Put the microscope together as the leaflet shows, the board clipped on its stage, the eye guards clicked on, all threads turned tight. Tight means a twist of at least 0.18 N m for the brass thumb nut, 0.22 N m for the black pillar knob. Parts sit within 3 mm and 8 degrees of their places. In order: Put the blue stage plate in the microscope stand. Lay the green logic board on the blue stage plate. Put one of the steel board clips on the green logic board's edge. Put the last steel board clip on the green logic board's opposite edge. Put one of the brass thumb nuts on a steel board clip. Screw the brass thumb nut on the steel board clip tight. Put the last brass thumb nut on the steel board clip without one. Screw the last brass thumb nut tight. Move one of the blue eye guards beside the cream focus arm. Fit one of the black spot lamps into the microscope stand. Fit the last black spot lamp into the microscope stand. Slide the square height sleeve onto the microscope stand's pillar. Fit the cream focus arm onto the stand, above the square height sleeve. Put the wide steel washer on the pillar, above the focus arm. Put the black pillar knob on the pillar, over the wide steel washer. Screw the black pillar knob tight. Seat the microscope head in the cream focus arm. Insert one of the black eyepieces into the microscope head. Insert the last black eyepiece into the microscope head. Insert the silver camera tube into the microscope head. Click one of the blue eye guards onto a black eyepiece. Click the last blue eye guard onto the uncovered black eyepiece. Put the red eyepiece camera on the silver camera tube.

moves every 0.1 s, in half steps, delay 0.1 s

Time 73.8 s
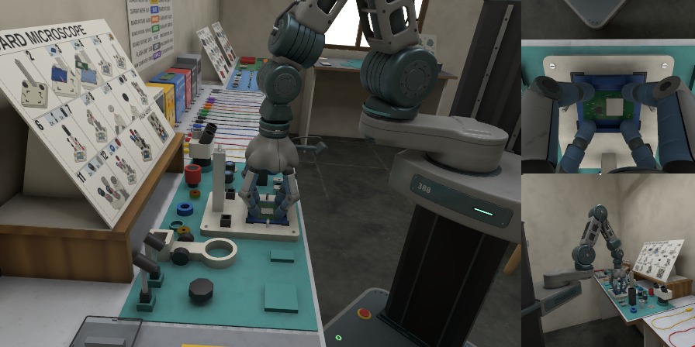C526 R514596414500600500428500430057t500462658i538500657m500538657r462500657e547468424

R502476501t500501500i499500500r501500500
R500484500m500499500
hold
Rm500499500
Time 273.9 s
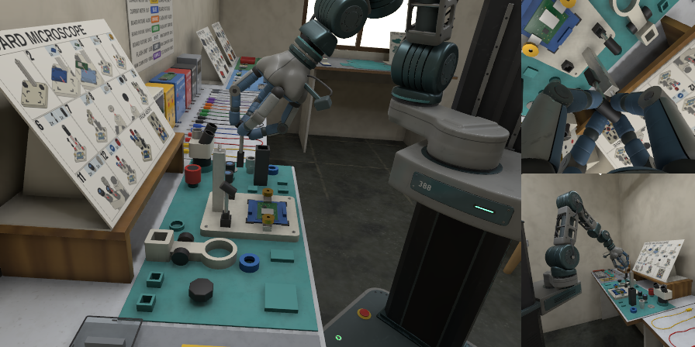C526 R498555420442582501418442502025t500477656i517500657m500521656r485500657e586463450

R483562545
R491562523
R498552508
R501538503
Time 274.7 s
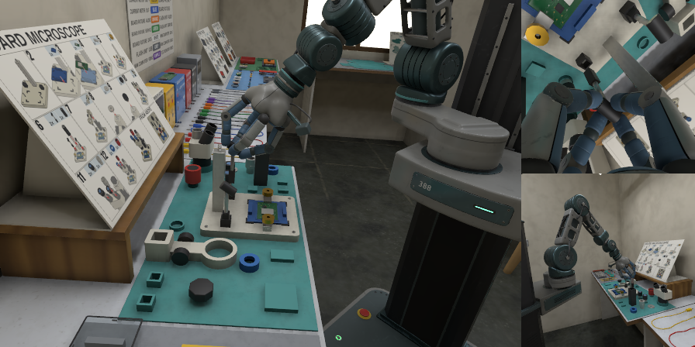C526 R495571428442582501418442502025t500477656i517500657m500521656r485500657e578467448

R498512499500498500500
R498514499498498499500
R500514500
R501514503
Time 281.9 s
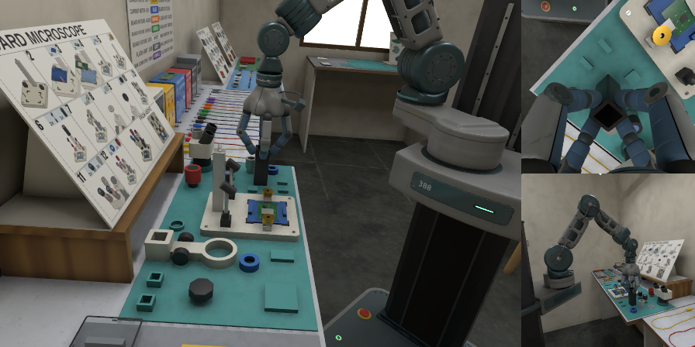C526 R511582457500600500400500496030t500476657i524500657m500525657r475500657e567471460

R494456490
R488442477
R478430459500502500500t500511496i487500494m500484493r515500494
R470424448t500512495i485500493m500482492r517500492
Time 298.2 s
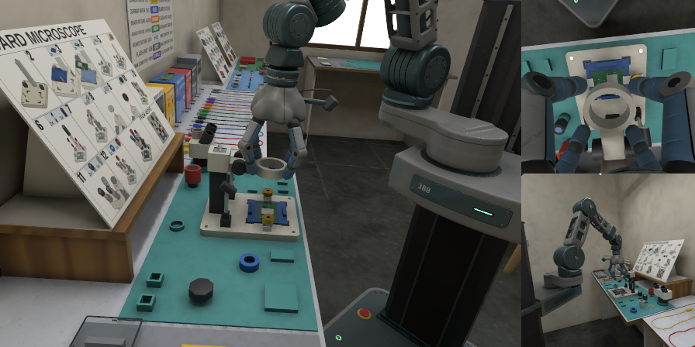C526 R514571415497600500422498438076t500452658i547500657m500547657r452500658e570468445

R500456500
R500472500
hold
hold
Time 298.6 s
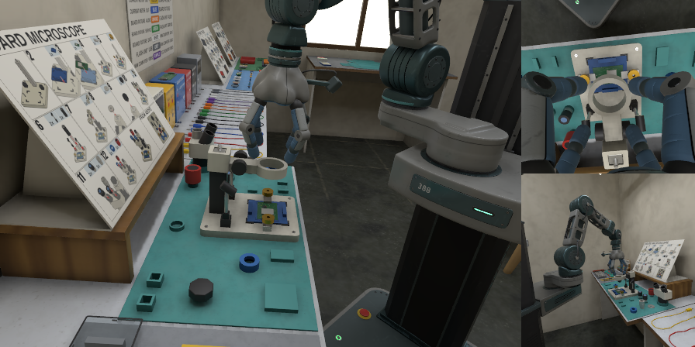C526 R514564415497600500422498438076t500452658i547500657m500547657r452500658e572466446

hold
hold
R500488512t500512500i488500500m500488500r512500500
R503480527
R504496556500498500500t500507500i493500500m500493500r508500500
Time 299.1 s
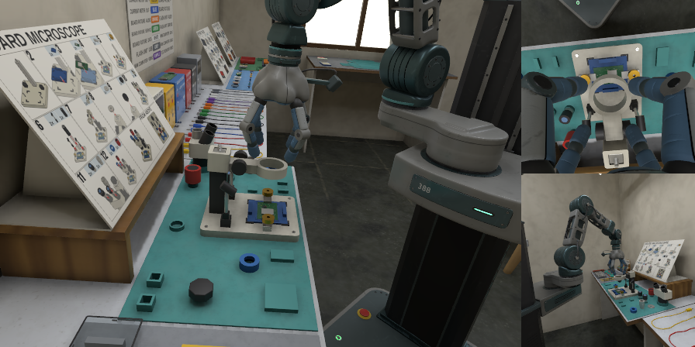C526 R514562417497600500422498438059t500461658i539500657m500540657r460500658e574466448

R504520576t500509497i487500496m500487496r514500496e517506531
R502536587501496498500t500502500i497500500m500497500r503500500
R499542590501496498500t500510497i486500496m500486496r514500496
R485546589500496500500t500498501i503500501m500503501r498500501
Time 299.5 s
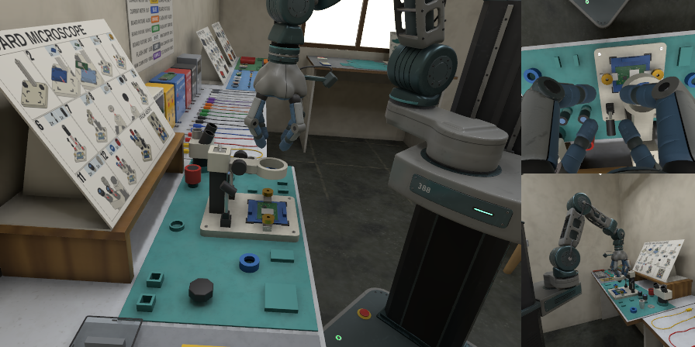C526 R515567432498600500423498436046t500467657i532500656m500532656r468500656e575467454

R475546587500496500500i504500502m500504502r496500502
R465544584501496498500r493500502
R455542580501496498500
R447542578500496500500
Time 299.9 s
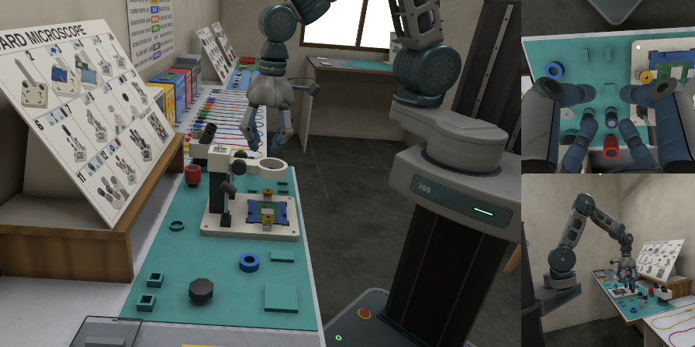C526 R509577451499600500425499433049t500466657i534500657m500534657r467500657e567471459

R445540574502496501500
R444544567502496501500e448542525
R449550560e445550526
R460554548500498500500e456546523
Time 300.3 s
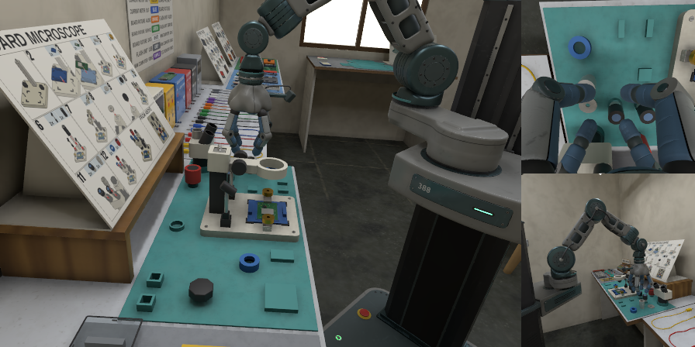C526 R498586466500600500427500431050t500465657i534500658m500534658r466500657e555480465

R473552530
R486544513
R496532502
R500516500
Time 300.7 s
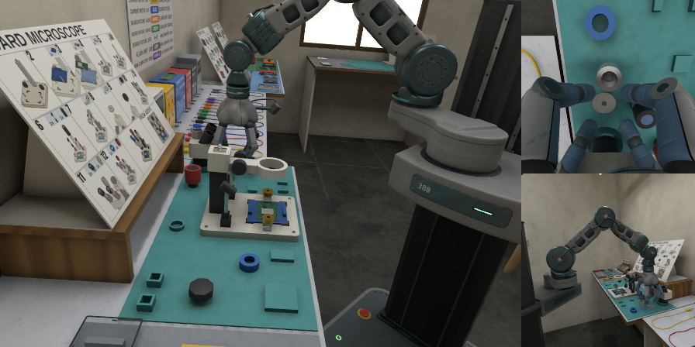C526 R493597472500600499428500431050t500465657i534500658m500534658r466500657e549487467

R500504500502500501500
R500500500
hold
R500502500
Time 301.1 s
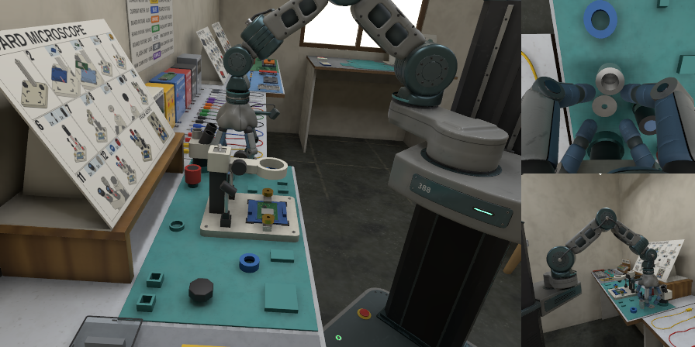C526 R493598472500600500428500430050t500465657i534500658m500534658r466500657e548487467

R500512500
R498522499
R498524499
R500522500
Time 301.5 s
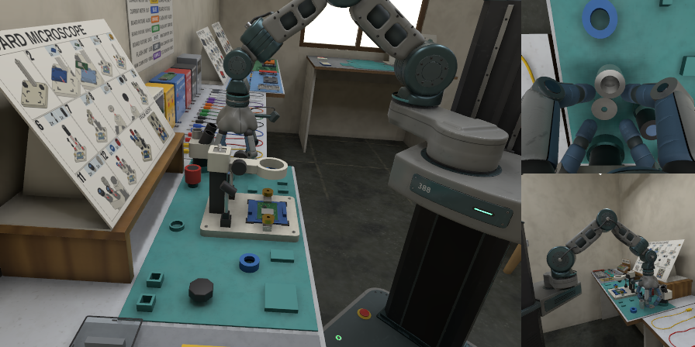C526 R493601472500600500428500431050t500465657i534500658m500534658r466500657e547489467

hold
R501504498
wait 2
Rt500504500i495500500m500495500r505500500
hold
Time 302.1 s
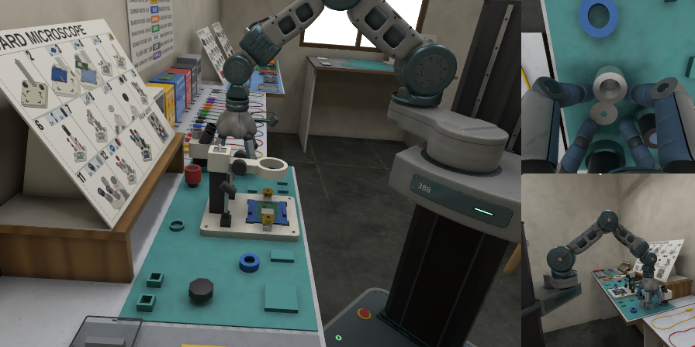C526 R493603472500600500428500431050t500465657i534500658m500534658r466500657e546490467

Rt500505500i495500500m500494500
Rt500505500i494500500m500494500r505500500
Rt500504500i493500499m500495500r505500500
Rt500505500i493500499m500494500r505500500
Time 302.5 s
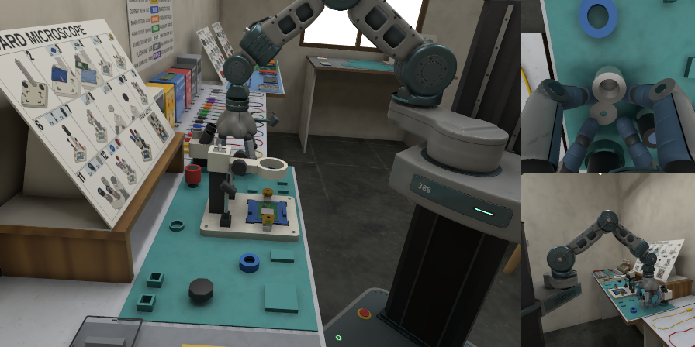C526 R493603472500600500428500431037t500472657i532500658m500528658r470500657e546490467

Rt500505500i493500499m500494500r499500500
Rt500505500i494500500m500494500r498500500
Rt500505500i495500500m500494500
Rt500505500i495500500m500494499
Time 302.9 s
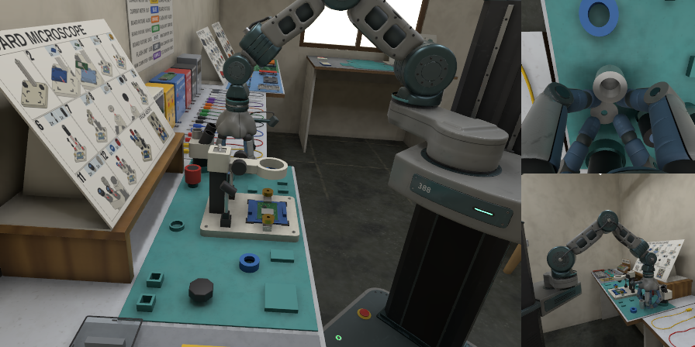C526 R492603472499600500428500431025t500478657i523500658m500522658r472500657e546490467

Rt500505500i495500500m500494499
Rt500505500i495500500m500494499
Rt500505500i495500500m500495500
R503506502t500505500i495500500m500499500
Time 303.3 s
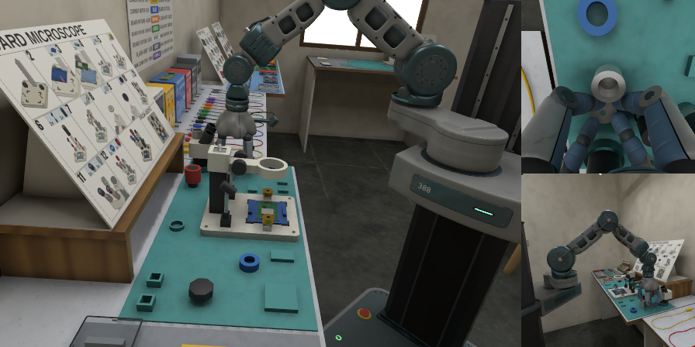C526 R492603472499600500428500430016t500483658i518500658m500518658r471500657e546489466

Rt500500499i495500500
Rt500500499i495500500m500499499
Ri495500500
Ri495500500
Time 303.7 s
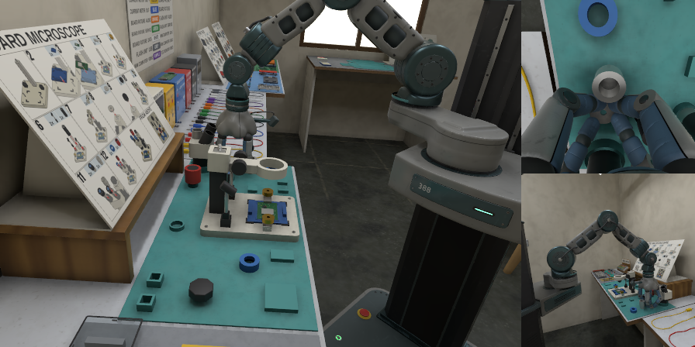C526 R492603472499600500428500430016t500484657i512500658m500519658r471500657e546490467

Ri494500499
Rt500503499i496500498m500495498r504500499
Rt500505498i493500496m500491496r508500498
Ri495500496
R502496501
R502480501
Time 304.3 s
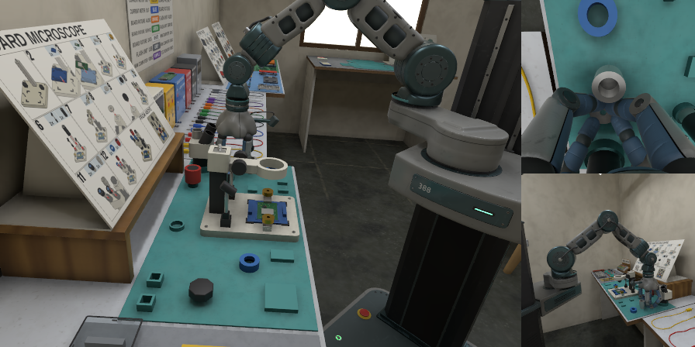C526 R492603472499600500428500430015t500484657i508500657m500518658r471500657e546489467

R501452498
R503426495
R506412485
R509408473
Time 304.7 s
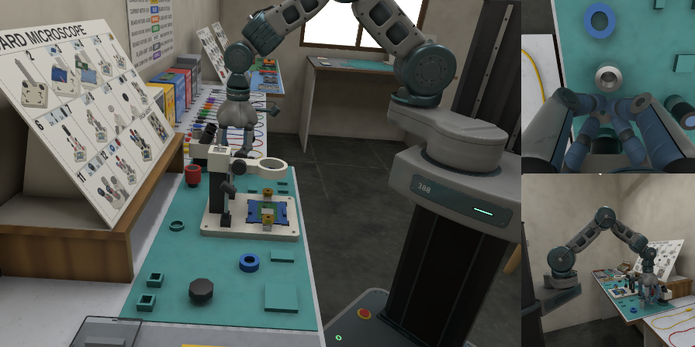C526 R493591471500600500428500431015t500484657i508500656m500518658r471500658e552482465

R516414456
R522424439e546466476
R526440425
R526454416
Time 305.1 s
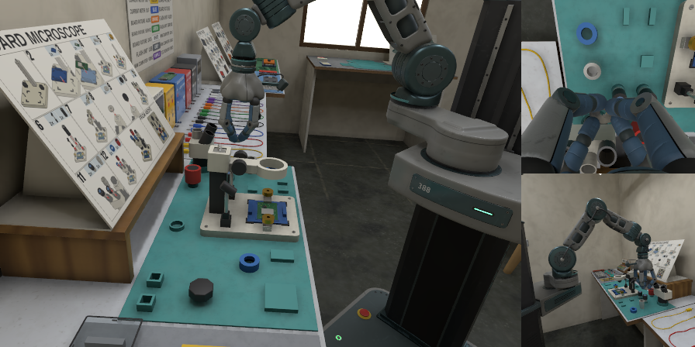C526 R497574461499600500428500431015t500484657i508500656m500518658r471500658e562474460

R520464407
R510466404
R497466406
R485466408
